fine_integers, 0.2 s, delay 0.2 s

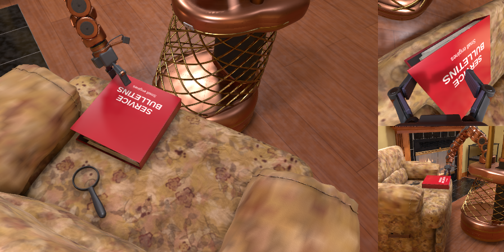R 473 116 553, -19 47 -86, -14 85 50, 96. Camera 668 882 1369, -31 -48 -82, -85 52 1
47270,11639,55325,2764,-28805,-7594,9575

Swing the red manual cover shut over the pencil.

47369,11540,53764,2716,-28847,-7511,9563
